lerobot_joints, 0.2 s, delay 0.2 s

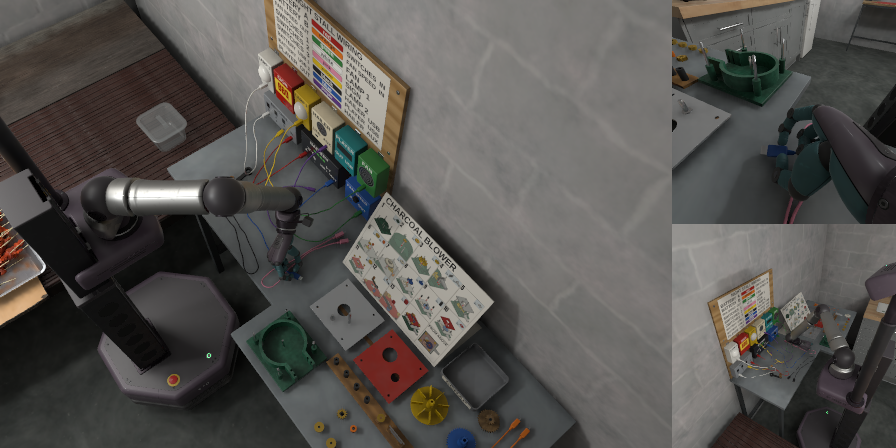R joints 47 73 33 86 99 -85 27, 401 -342 15, 5 -55 -83, -99 -16 5, 3, tips 17 33 107, 25 57 108, 6 44 64, -10 41 57, -22 41 52. Torso joints 754. Base. Camera 27 -1000 1634, 32 39 -87, 79 -61 1
{"j1.pos": 47.3, "j2.pos": 73.4, "j3.pos": 32.7, "j4.pos": 86.2, "j5.pos": 99.5, "j6.pos": -84.9, "j7.pos": 27.1, "grip.pos": 3, "thumb_x.pos": 17.4, "thumb_y.pos": 33.1, "thumb_z.pos": 107.1, "index_x.pos": 25.1, "index_y.pos": 57.4, "index_z.pos": 108.3, "middle_x.pos": 6.3, "middle_y.pos": 43.8, "middle_z.pos": 64.1, "ring_x.pos": -9.6, "ring_y.pos": 41.0, "ring_z.pos": 57.1, "little_x.pos": -21.7, "little_y.pos": 40.8, "little_z.pos": 51.6, "t1.pos": 753.9, "forward.pos": 0.0, "left.pos": 0.0, "turn_left.pos": 0.0}

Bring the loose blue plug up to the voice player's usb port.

{"j1.pos": 41.9, "j2.pos": 64.8, "j3.pos": 34.8, "j4.pos": 93.3, "j5.pos": 92.7, "j6.pos": -86.7, "j7.pos": 29.7, "grip.pos": 0, "thumb_x.pos": 20.3, "thumb_y.pos": 46.0, "thumb_z.pos": 99.1, "index_x.pos": 21.2, "index_y.pos": 46.0, "index_z.pos": 101.1, "middle_x.pos": 6.3, "middle_y.pos": 45.1, "middle_z.pos": 62.9, "ring_x.pos": -10.1, "ring_y.pos": 42.2, "ring_z.pos": 56.1, "little_x.pos": -21.7, "little_y.pos": 41.9, "little_z.pos": 51.3, "t1.pos": 754.8, "forward.pos": 0.0, "left.pos": 0.0, "turn_left.pos": 0.0}
